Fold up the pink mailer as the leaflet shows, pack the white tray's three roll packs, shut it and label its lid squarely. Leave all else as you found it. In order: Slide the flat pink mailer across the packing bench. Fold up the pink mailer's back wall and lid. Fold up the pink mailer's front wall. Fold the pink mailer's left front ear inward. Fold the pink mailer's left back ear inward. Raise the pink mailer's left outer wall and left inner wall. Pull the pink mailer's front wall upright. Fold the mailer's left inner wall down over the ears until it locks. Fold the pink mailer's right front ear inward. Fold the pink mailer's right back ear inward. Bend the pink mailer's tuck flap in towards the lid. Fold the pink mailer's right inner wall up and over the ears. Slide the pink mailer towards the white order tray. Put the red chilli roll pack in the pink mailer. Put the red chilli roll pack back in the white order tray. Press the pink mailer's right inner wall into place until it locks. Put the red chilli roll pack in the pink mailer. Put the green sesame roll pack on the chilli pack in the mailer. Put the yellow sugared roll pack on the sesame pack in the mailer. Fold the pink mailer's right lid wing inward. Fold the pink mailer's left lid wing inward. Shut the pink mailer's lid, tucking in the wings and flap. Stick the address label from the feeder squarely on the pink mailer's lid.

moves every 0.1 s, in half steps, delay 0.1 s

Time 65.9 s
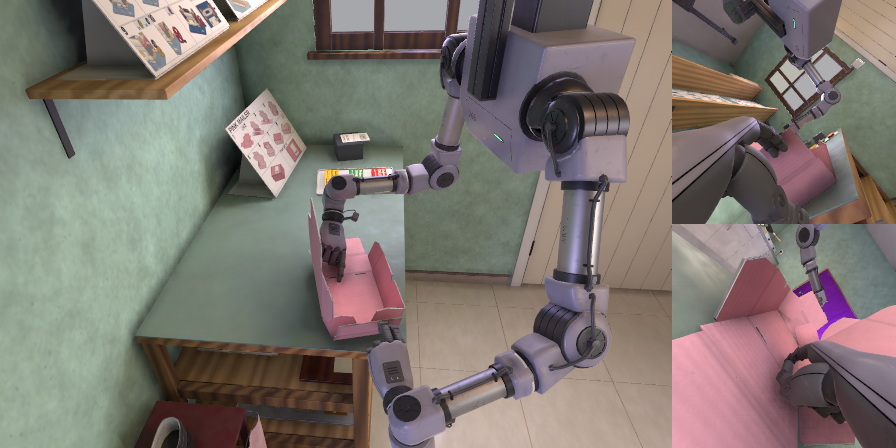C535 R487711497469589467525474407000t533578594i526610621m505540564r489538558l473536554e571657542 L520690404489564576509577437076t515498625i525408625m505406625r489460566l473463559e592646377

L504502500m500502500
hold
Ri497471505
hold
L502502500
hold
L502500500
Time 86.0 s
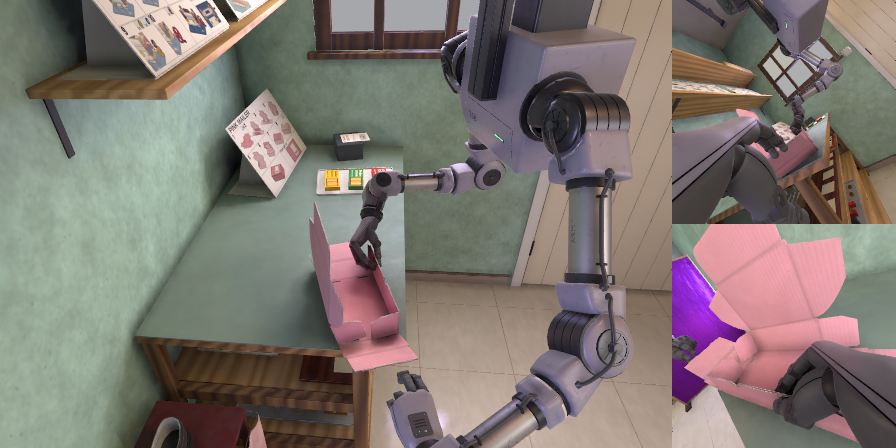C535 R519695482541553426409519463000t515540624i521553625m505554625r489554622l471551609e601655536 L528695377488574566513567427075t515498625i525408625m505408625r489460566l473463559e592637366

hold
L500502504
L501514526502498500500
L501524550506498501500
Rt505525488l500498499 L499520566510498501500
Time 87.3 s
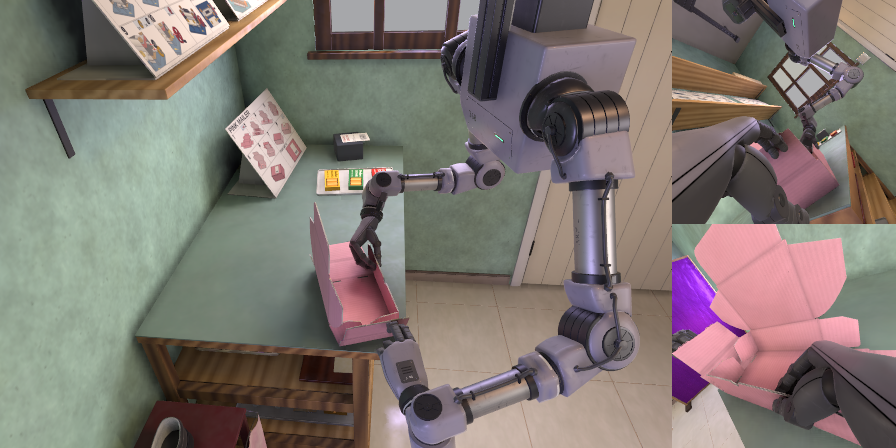C535 R519695482541553426409518463000t516540624i521553625m505554625r489553622l471551608e601655536 L524687406485564576513577438075t515498625i525408625m505408625r489460566l473463559e601644374

L486478575498500500500i500503500m500502500
L488488559496500500500t500497500i500503500m500504500
L491494547496500500500m500503500
L492498539496500500500t500500499m500501500
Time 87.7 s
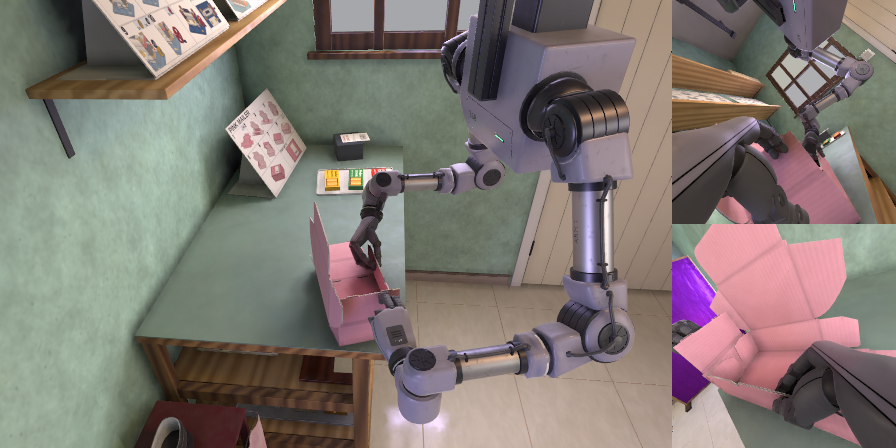C535 R519695483541553426409518463000t516540624i521553625m505554625r489553622l471551608e601655536 L521682421486565575513576436071t515497625i524411625m505410625r489460566l473463559e604648382

L492500539494500499500t501500500i500501500m500501500
L492506533494500499500t500501500i500499500m500499500
L495512528492500499500t500501500i500497500m500498500
L496516524490500499500t500502500i500495500m500496500
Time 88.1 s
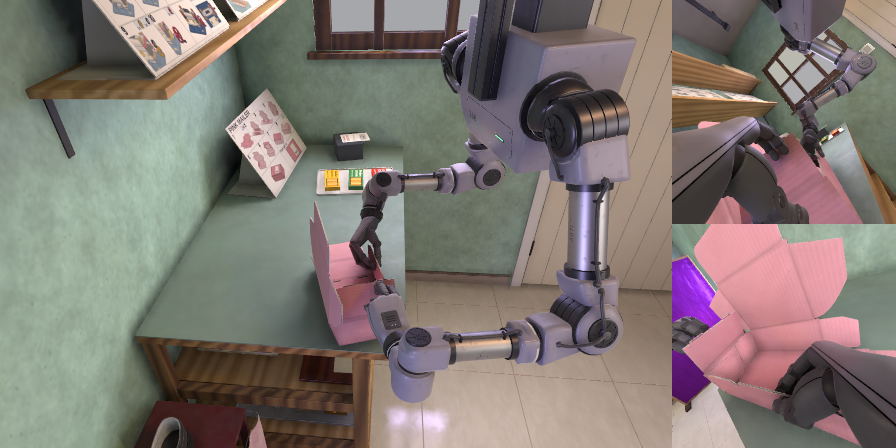C535 R519695483541553426409518463000t516540624i521553625m505554625r489553622l471551608e601654536 L520682428486568572513574434068t515496625i524414625m505412625r489460566l473463559e604651388

L496516522490500499500t500501500i500496500m500497500
L496516520488500497500m500497500
L496518516486500497500
Rt504524489l500501500 L497518514484500496500
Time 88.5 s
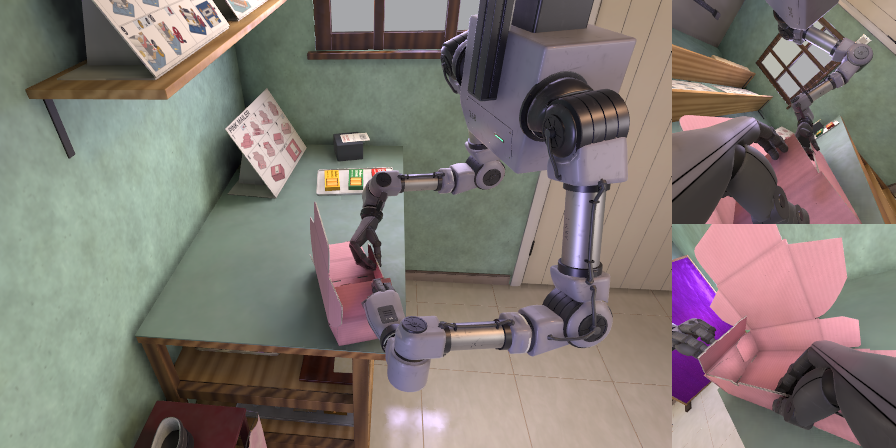C535 R519695483541553426409518463000t516540624i521553625m505554625r489553622l471551608e601654536 L519685433487573567514569429073t515498625i525409625m505410625r489460566l473463559e603654394

L499518514484500498500t500499500i500502500m500501501
L499516512486500499500t500498500
L499516508486500497500t500490500i500505500m500505500r500500498l500500499
L500518504486500497500t501482499i499509500m500509499r500500497l500500497
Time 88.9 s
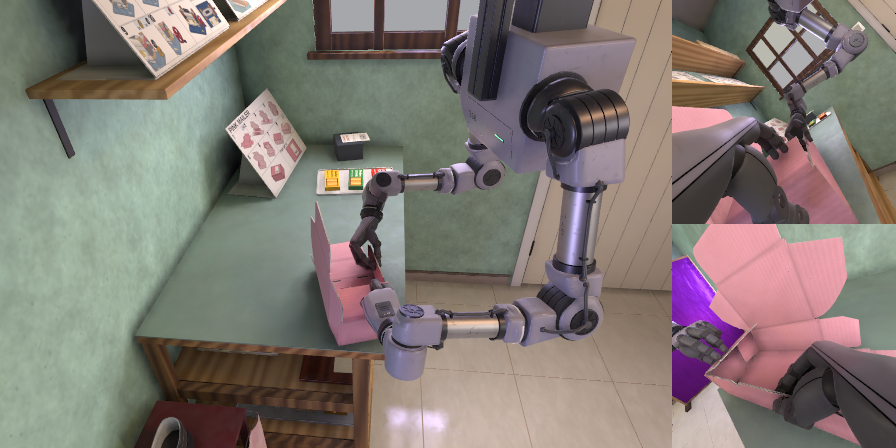C535 R519695483541553426409518463000t515540624i521553625m505554625r489553622l471552608e601654536 L518689435488579560515561422071t515497624i524411625m505410625r489460566l473463559e603655400

L500516504488500497500t501482499i499510500m500511499r500500497
L500512502t500507500i500497500m500500501r500500502l500500502
L500506502496500500500t500513500m500496501l500500503
Lt500514500i501493500m500495501
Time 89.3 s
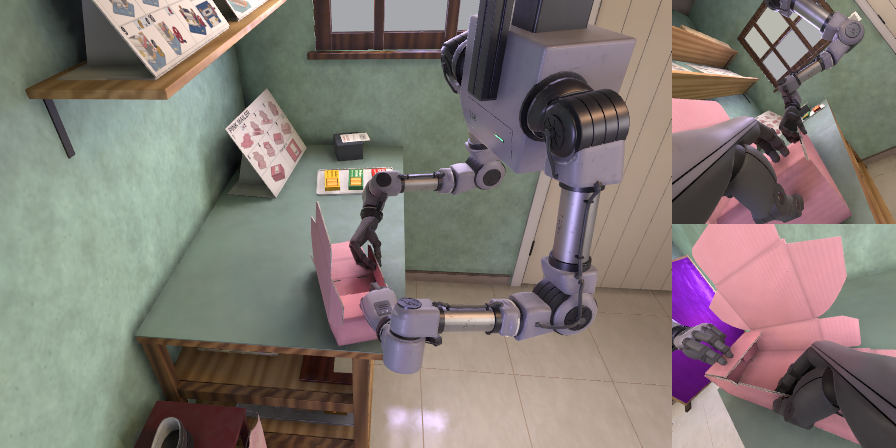C535 R519695482541553426409518463000t515540624i521553625m505554625r489553622l471552608e601654536 L518692435490583554516555418052t515484624i524417625m505416625r489460563l473463557e602656403

Lt500505500i500498500m500497500
Lt500499500
Li500501500
Li500502500m500501500
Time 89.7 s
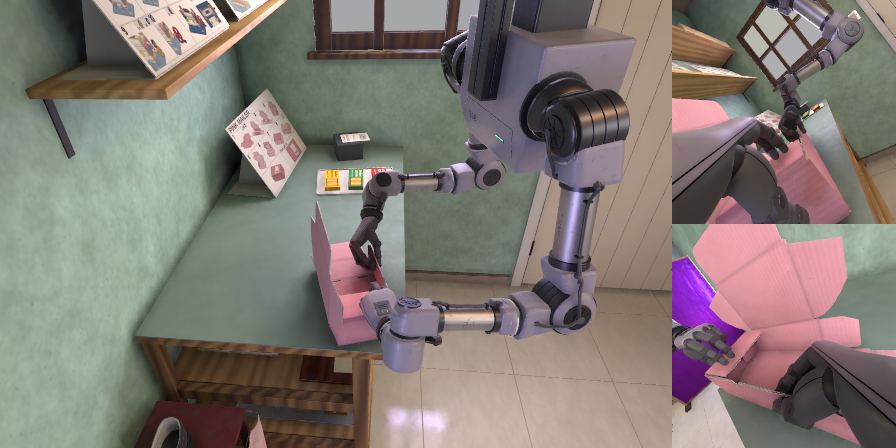C535 R519695482541553426409518463000t515540624i521553625m505554625r489553622l471552608e602655536 L518692435489584554516555418072t515497624i524410625m505410625r489460566l473463560e602656404

Rt503519493i499490496m500494497r500497499l500501500
Rt501506498i500497499m500498499r500499500
Rt500499500i500501500m500501500r500501500 Lm500502500
Li500502500
Ri500501500m500501500r500501500l500501500 Lm500502500
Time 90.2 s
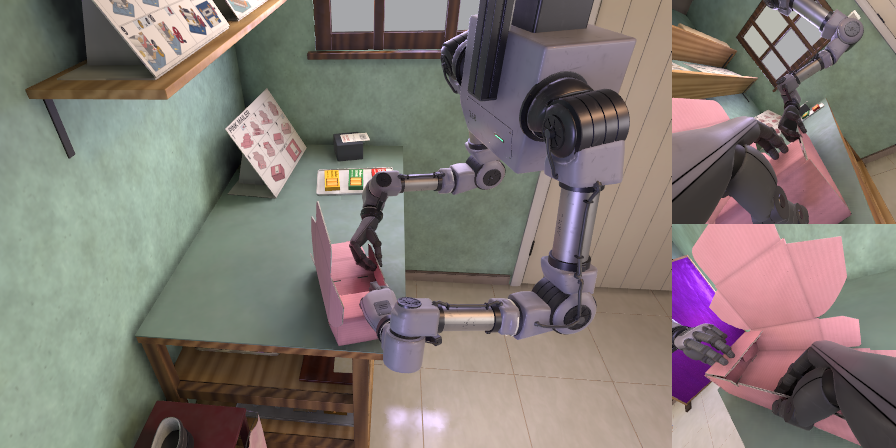C535 R519695482541553426409518463002t515538624i521554625m505555625r489554622l471553608e602654536 L518692435489584554516555418069t515495624i524411625m505410625r489460566l473463560e602656404

Rt500500499i500501500m500501500r500501500 Lm500502500
Rt500498499i500503500m500503500r500503500l499503500
Rt501494500i501508500m500507500r499508500l499506500 Lm500502500
Rt501490500i501509500m500508500r499508500l498511501
